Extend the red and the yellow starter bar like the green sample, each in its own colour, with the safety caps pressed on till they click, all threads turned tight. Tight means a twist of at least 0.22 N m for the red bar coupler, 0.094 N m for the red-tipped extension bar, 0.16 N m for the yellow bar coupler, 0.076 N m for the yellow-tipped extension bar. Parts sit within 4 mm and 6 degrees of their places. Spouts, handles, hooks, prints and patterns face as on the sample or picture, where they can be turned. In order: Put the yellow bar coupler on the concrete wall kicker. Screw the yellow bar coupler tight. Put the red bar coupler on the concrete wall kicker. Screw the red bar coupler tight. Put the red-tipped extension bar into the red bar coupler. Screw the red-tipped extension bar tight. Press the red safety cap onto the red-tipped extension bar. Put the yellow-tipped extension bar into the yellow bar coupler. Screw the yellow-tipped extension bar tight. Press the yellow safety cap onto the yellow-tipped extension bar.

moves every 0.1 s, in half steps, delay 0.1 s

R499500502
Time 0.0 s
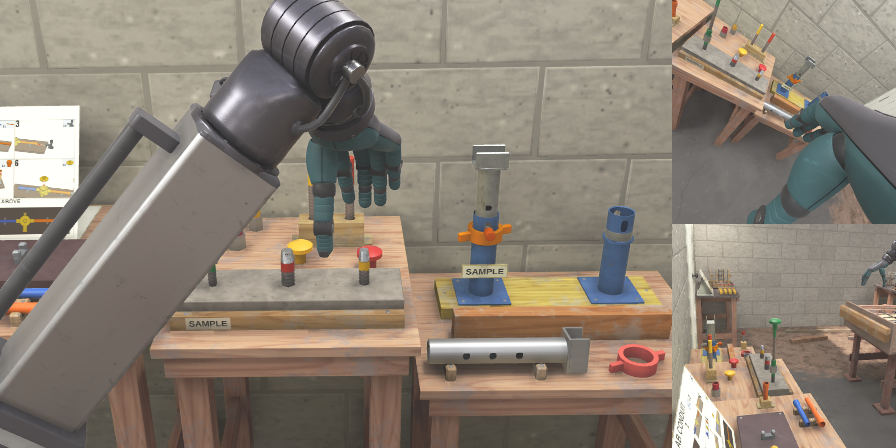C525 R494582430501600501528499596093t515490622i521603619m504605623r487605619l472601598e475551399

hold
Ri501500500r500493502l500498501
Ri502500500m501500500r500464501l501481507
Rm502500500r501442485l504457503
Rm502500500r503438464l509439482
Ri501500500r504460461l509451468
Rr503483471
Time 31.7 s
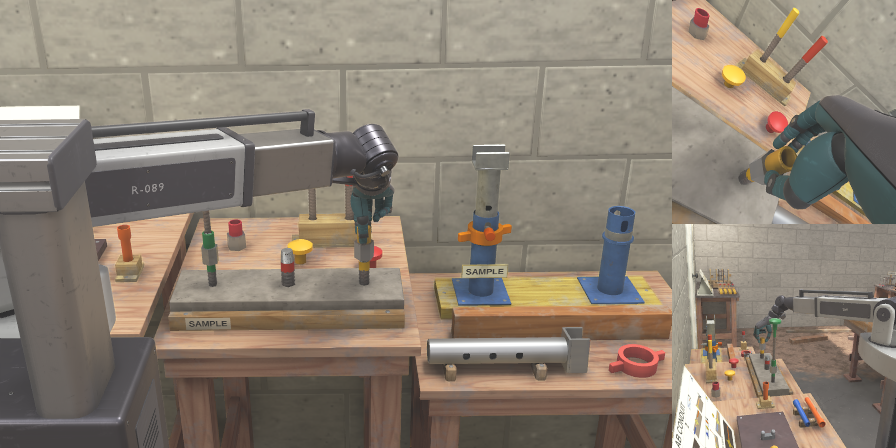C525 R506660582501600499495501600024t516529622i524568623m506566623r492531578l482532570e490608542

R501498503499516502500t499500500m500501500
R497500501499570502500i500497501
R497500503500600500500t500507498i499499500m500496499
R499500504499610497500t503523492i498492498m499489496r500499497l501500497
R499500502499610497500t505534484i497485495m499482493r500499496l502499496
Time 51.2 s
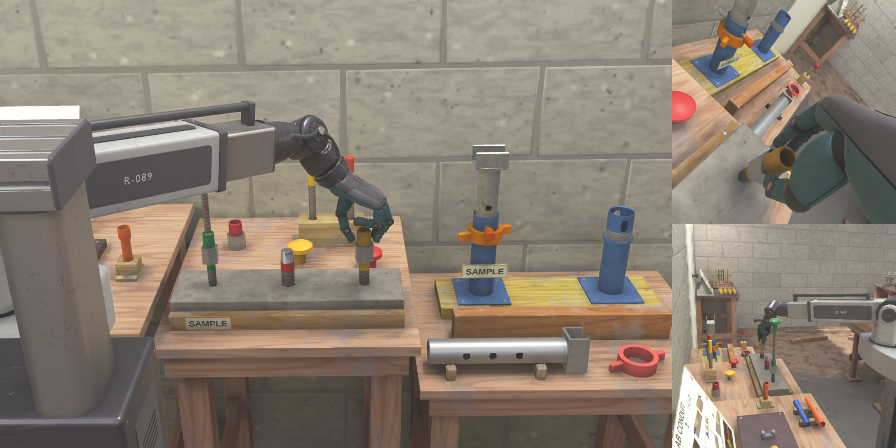C525 R506661583499600499597501523031t515525622i524570623m507571623r491531578l482532570e463608556

R502500501504400501500t500501500i499496499
R502498501504398501500t500504500i499492499m500496500
R501498503502398501500t500505500
R501498503504408501500i500499500m500496500
R499498502504420501500t499504500i500503500m500496500
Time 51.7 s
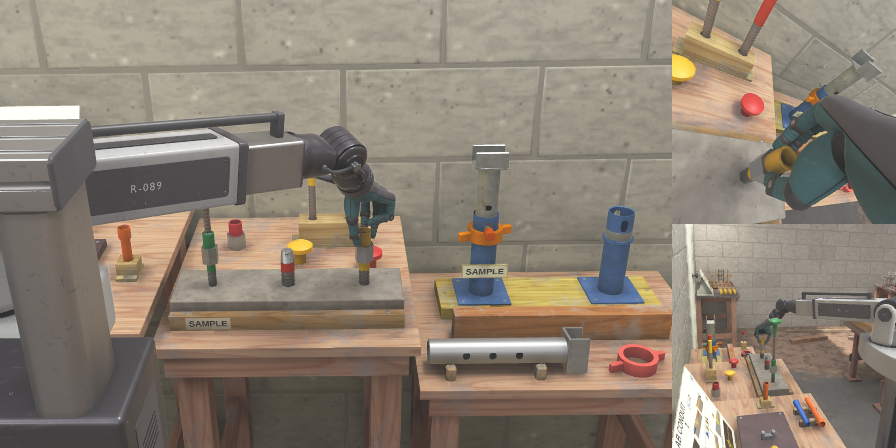C525 R506661582500600499534501594023t516528622i524565623m507567623r491531578l482532570e482608542

R499498502502452501500t499499500m500496500
R501500503501488503500t500503499i500499500m500499500
R499500502499524502500t501514496i499492499m499495498r500499497l500500498
R499500502499550502500t502524491i499487498m499490496r500499496l501499496
R499500502500568500500t502526489i498487497m499488495r500499496
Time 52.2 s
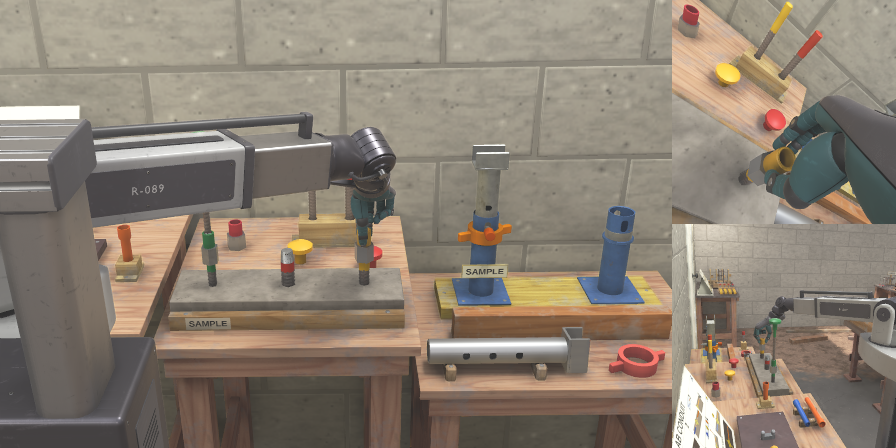C525 R506661582500600500518500598020t516531622i523565623m506565623r491531577l482532569e483608541

R499500502498582499500t503526489i498487497m500486495r500499496l502499496
R499500502499588497500i498486496r500499496l502500496
R499500502499588497500r500499496l501500496
R499500502499588497500m499487494r500499496l501499496
R499500502498588499500m499486494r500499496l500499496
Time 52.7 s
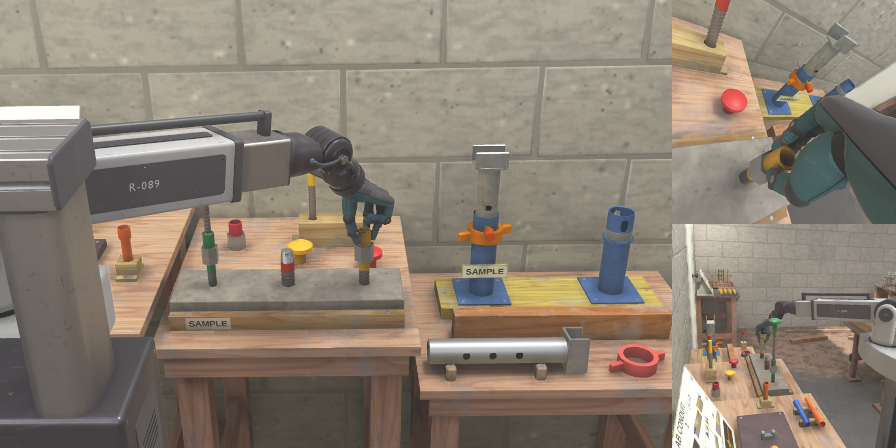C525 R506661582499600500575500566017t515532622i524564623m507565623r492530572l484531563e469608546

R499500502498590499500r500499496
R502500501498590499500r500499496
R500498500499590497500r500500496l500501498
R500498500498588499500
R500498500498588499500
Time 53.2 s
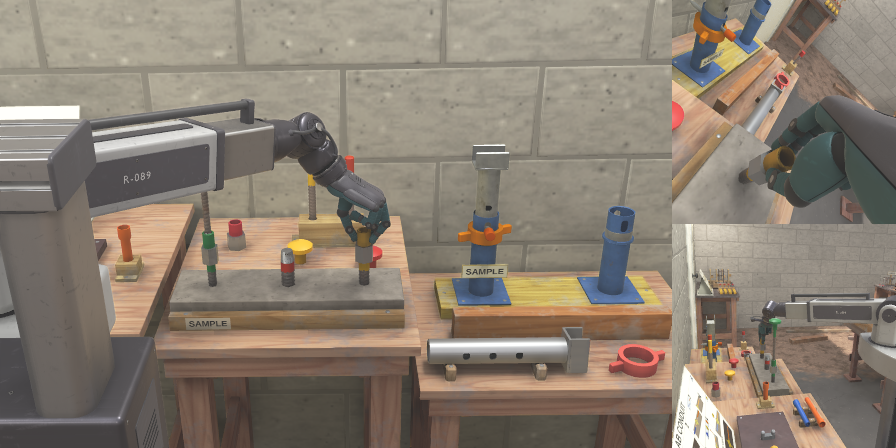C525 R506661583500600501598500483017t516532622i524564623m507564623r492528567l483531557e462608567

R500498500498588499500m499487494r500500497
R500498500498588499500
R500498500497588501500
R500498500497588501500
R500498500499588502500
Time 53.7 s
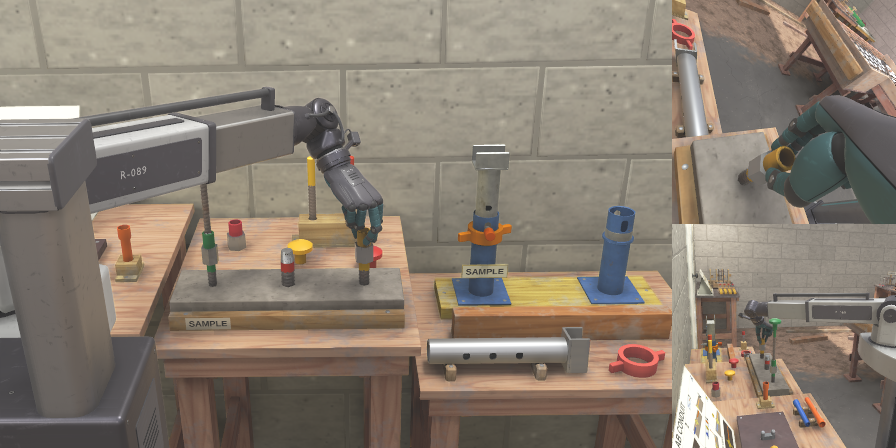C525 R506661583501600501562500422017t516531622i524563623m506564622r492528565l483531556e470609583

R498498499500580500500
R498496499500570500500
R498496499499544502500
R498496499499518502500
hold
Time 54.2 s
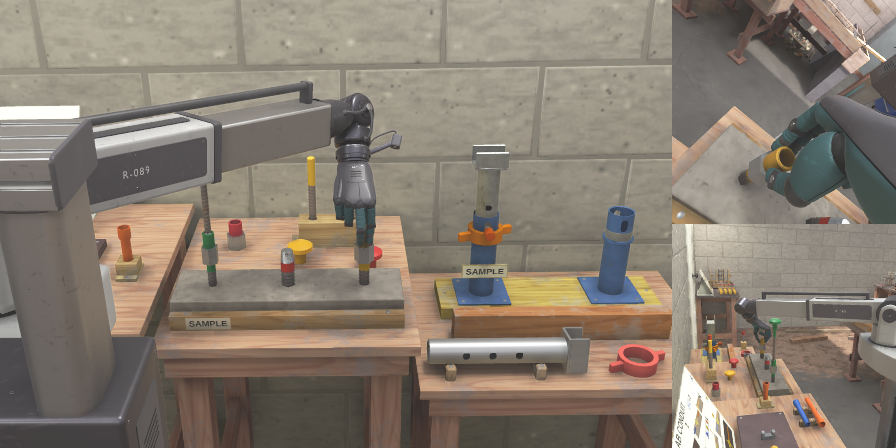C525 R506661583501600500502500400017t516531622i524563623m506564622r492528565l483531556e485609592

hold
R498498499500500500500
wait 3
Rt502519493i498491498m500492497
Rt500506498i499497499m500498499r500500499
R498496499501500503500t500499500i500501500m500501500r500500499
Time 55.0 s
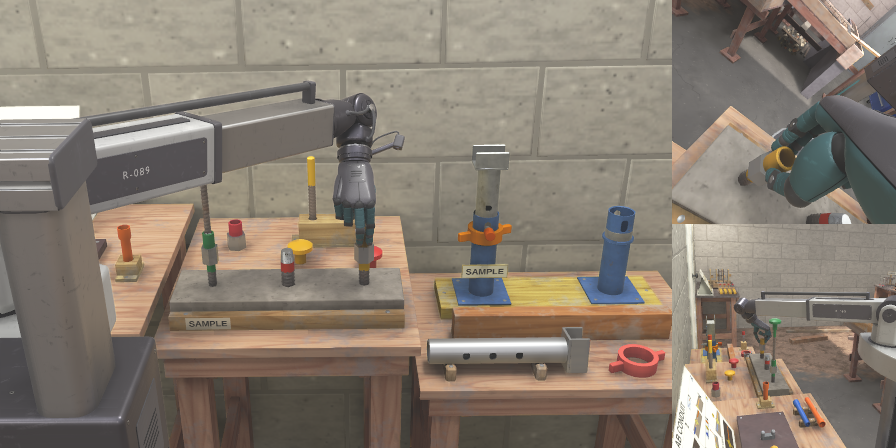C525 R506661583501600500499500400019t516530622i524564623m506564623r492528565l483531556e486609592

R498498499501502503500r499500500
R497498501502502501500i500501500m500501500r499500500
R497500501500502500500t500500499i500501500m500501500r500500499
R499500502500496500500t500498499i500504500m500503500r500500499
R500500500500470500500t499495499i500506500m500505500r500500503l500500502
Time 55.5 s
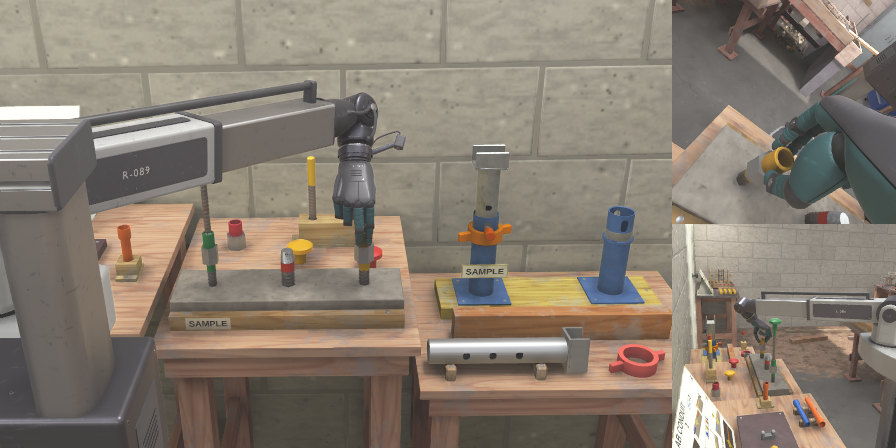C525 R506661582500600500498500400023t516528622i524565623m506566623r492528565l483531556e487609592

R500500500502440501500i500505500m500504500r500500505l500500508
R497500501502416501500t499498500i500502500r500502509l500500506
R499500502500404500500l500501509
R499498502501398498500r500501503l499501505
R499500502501398498500r499501504l499501507
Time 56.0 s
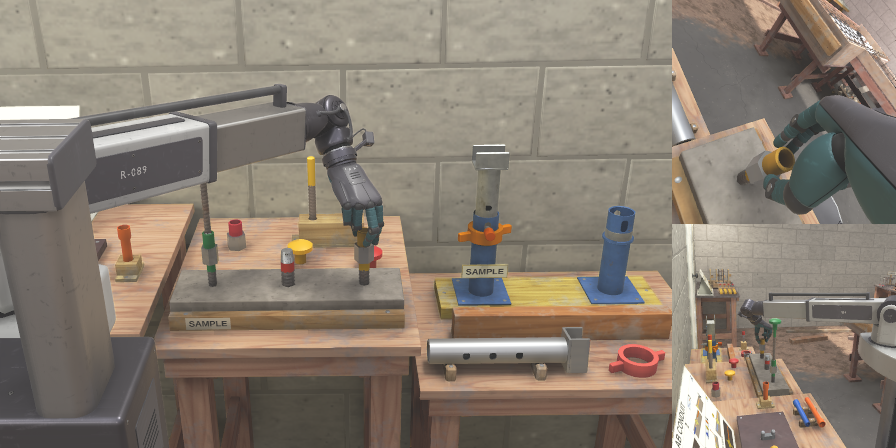C525 R506661582499600500559501419031t515524622i524570623m506570623r492530574l483531565e474609586

R498500499500398500500l500500504
R498500499502398501500l500501504
R499500502502398501500r500501501
R499500502503398499500
R499500502503398499500
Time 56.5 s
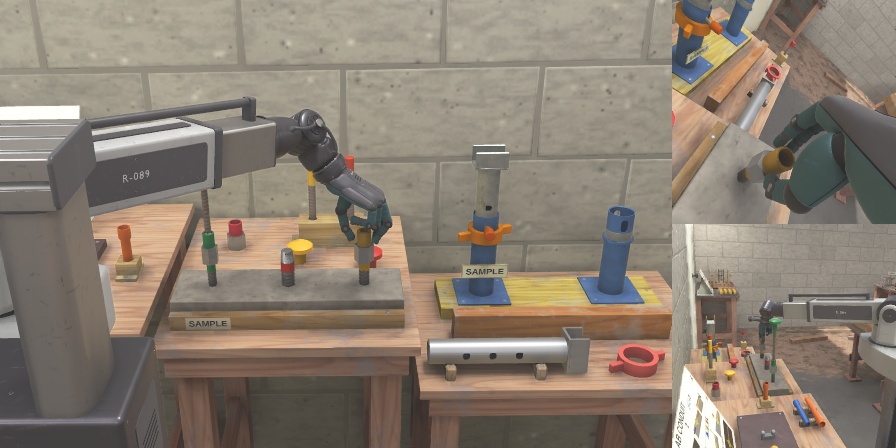C525 R506661583499600499600501508031t515524622i524570623m506570623r491531579l482532570e462608559

R500500500504398501500
R500500500504398501500
R502500501504398501500t500501500i500499500m500499500
R501498503504398501500t500504500i500496500m500496500
R501498503504400501500
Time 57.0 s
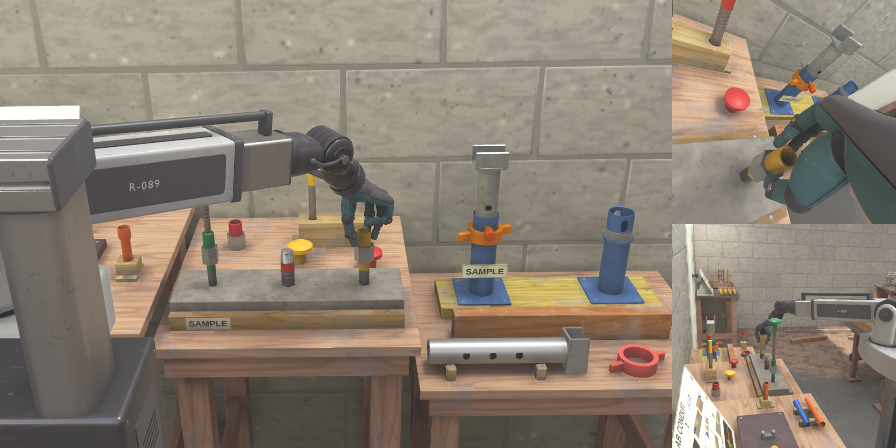C525 R506661582499600499561502579030t515525622i524570623m506570623r491532579l482532571e471608545

R501498503504410501500t500504500i500496500m500496500
R501498503504426501500t500503500i500496500m500501500
Rt500503500i500496500
R499500502502500501500t500503500i500496500
R499500502500532500500t500503499i499498499m500497499l501500500
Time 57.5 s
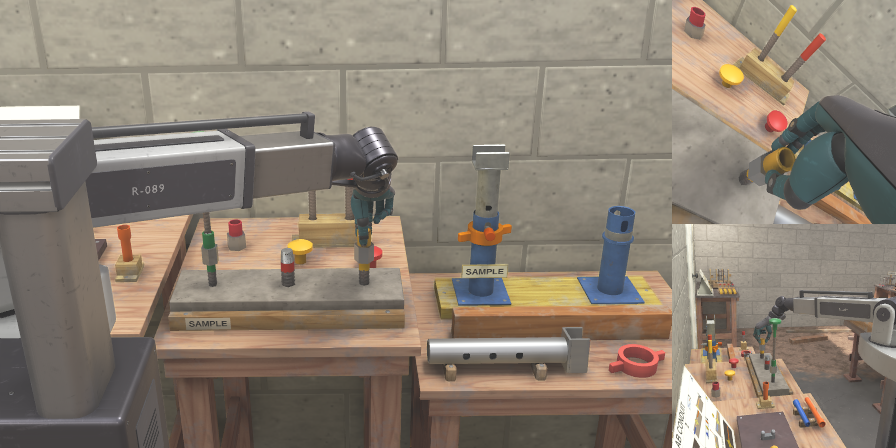C525 R506661582500600500509500600022t515529622i524564623m506568623r491532579l482532571e487608541

R499500502498556499500t501510497i499495499m500493498r500499496l501499497
R499502502498574499500t502511496m500493498l502499496
R499502502500584500500t502512496i499493498m500494498r500499496
R499500502500588500500t502514495i498492498m499493498r500499496l502500496
R499500502499588497500t502516494i498490497m499492497r500499496l501499496
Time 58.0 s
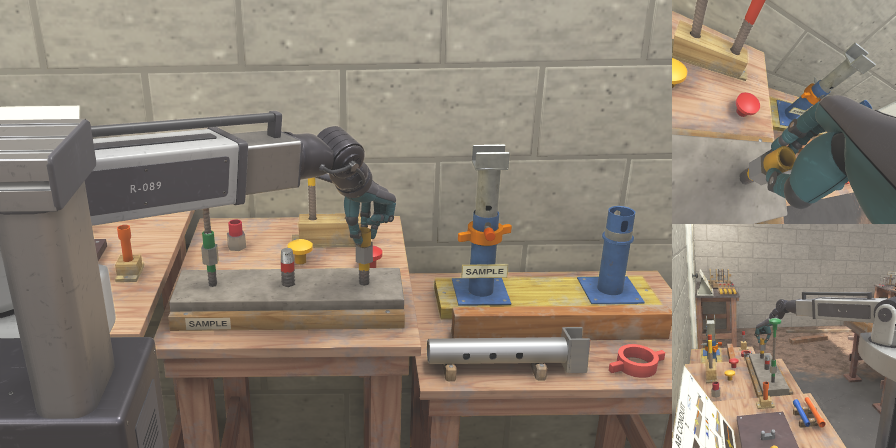C525 R506661582499600500561501579018t515531621i524564623m507565622r491531575l483531566e475608543

R499500502497588497500t502518493i498489497m499491497r500499496l501499496
R501500503499588497500t502520492i498487496m500490496r500499496l501499496
R501498503499590497500t502522491i497486496m500489496r500499496l501500496
R500498500498590499500r500499496
R500498500498590499500r500499496l500500498
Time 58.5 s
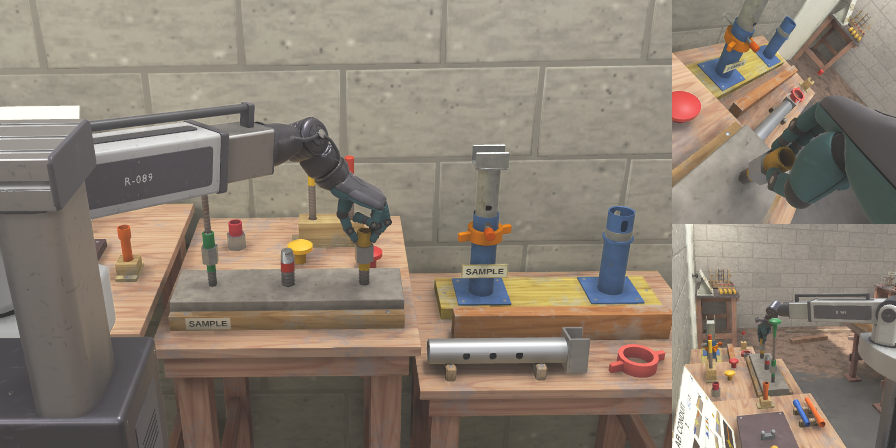C525 R506661583500600501599500510017t515532621i524564623m506564622r492529570l484530560e463608556

R500498500498588499500r500500496l500500498
R500498500498588499500
R500498500498588499500r500500496l500501499
R500498500498588499500
R500498500498588499500
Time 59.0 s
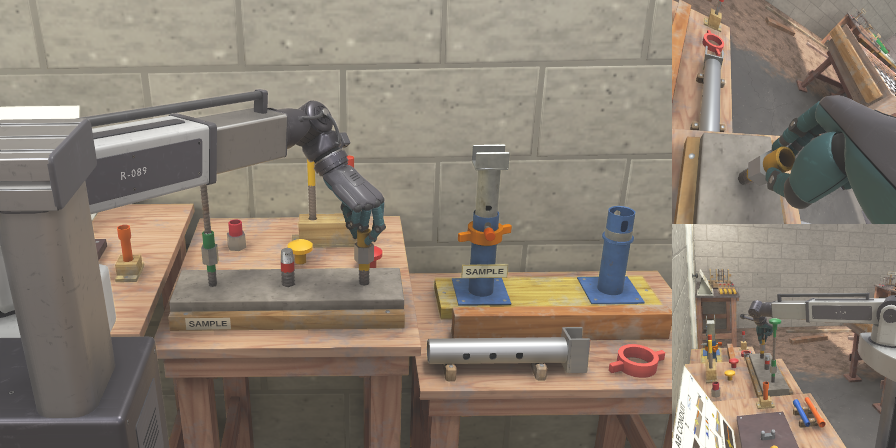C525 R506661583500600501576500435017t516531621i523564623m506564622r492529565l483531557e466609577

R498498499498588499500
R498498499499586502500
R498496499499578502500
R498496499499564502500
R496496499499536502500
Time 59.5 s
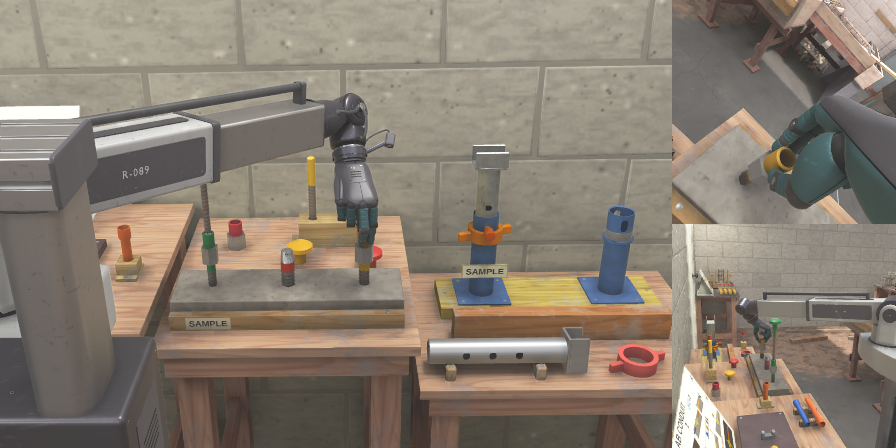C525 R507661583501600500511500401017t513531621i524563623m506565622r492528565l483531556e482609591

hold
Rt507523490i498489497m499488495
hold
R497498501500500500500
Rt508524490
hold
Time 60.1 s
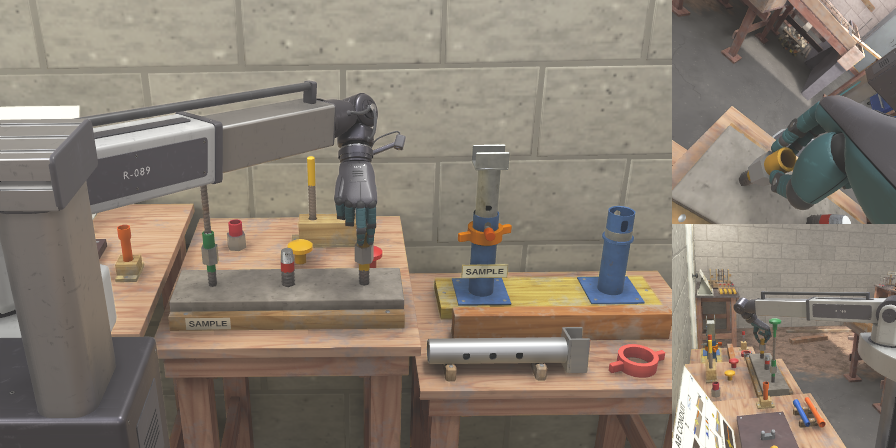C525 R507661583501600499500499400017t511532621i524562622m506565622r492528565l483531556e486609593

hold
R497498501500500500500
Rt510524490
hold
hold
R499500502500500500500
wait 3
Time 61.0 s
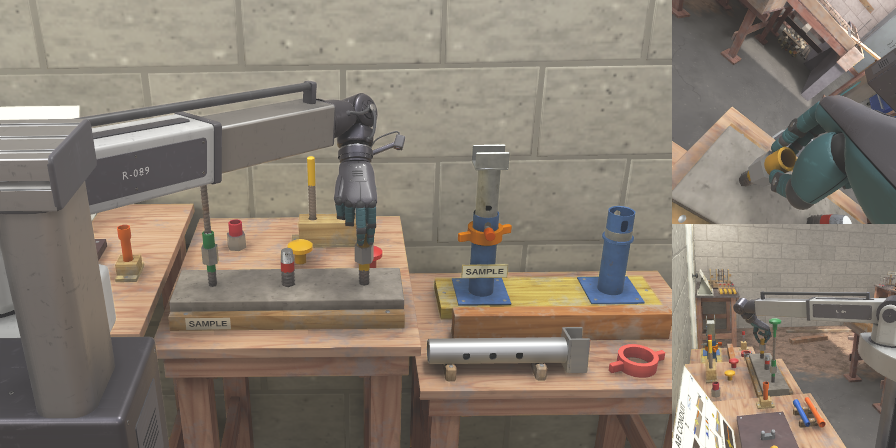C525 R507662583501600499501499400017t512532621i524562622m506565622r492528565l483531556e486610593

Rt511524490i498488497
R498498499t506512496i499494499m500494498
R494496498502504501500t499500500i499500500m500499500r500500501
Rt500499500i500501500m500501500r500500501
R496498499502504501500m500501500r500500499
R496498501500504500500t501500500i500501500m500502500r500500499
R497498501500504500500i500501500
